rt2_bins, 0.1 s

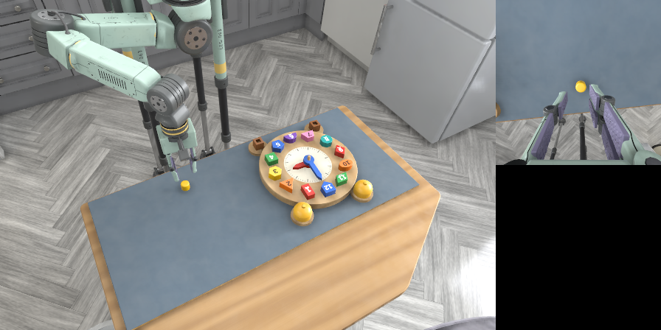R 560 -175 88, 0 1 -100, -13 -99 -1, 37. Base. Camera 1205 -324 838, -58 31 -75, 47 88 0

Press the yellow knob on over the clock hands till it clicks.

0 128 128 127 128 128 128 176 128 128 128
